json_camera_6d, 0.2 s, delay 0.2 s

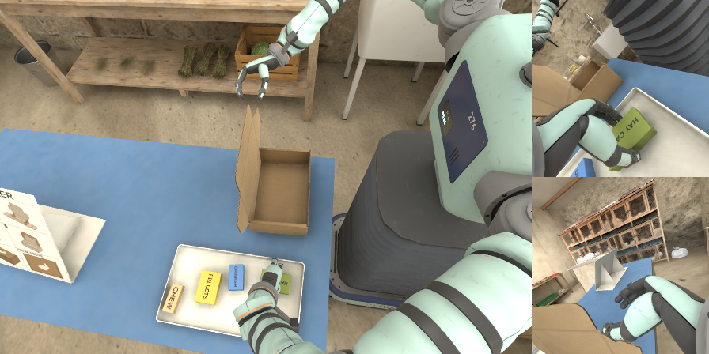R -40 -214 754, -15 99 -7, -97 -14 18, 35, tips 12 15 105, 18 63 105, 3 63 106. L 25 275 758, 6 48 87, -20 86 -46, 44, tips 13 -11 105, 18 -68 105, 3 -68 105. Base. Camera 1616, -7 -48 -87
{"right": {"position": [-0.040, -0.214, 0.754], "rotation": [-0.171, -0.092, -0.981, -0.973, -0.138, 0.183], "gripper": 0.035, "thumb": [0.012, 0.015, 0.105], "index": [0.018, 0.063, 0.105], "middle": [0.003, 0.063, 0.106]}, "left": {"position": [0.025, 0.275, 0.758], "rotation": [0.978, 0.144, -0.152, -0.200, 0.864, -0.462], "gripper": 0.044, "thumb": [0.013, -0.011, 0.105], "index": [0.018, -0.068, 0.105], "middle": [0.003, -0.068, 0.105]}, "base": [0.000, 0.000, 0.000]}

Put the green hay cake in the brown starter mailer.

{"right": {"position": [-0.040, -0.215, 0.754], "rotation": [-0.171, -0.092, -0.981, -0.973, -0.138, 0.183], "gripper": 0.035, "thumb": [0.012, 0.016, 0.104], "index": [0.018, 0.063, 0.105], "middle": [0.003, 0.064, 0.106]}, "left": {"position": [0.022, 0.245, 0.723], "rotation": [0.994, 0.047, -0.101, -0.090, 0.874, -0.477], "gripper": 0.030, "thumb": [0.014, -0.022, 0.104], "index": [0.018, -0.060, 0.105], "middle": [0.003, -0.064, 0.104]}, "base": [0.000, 0.000, 0.000]}
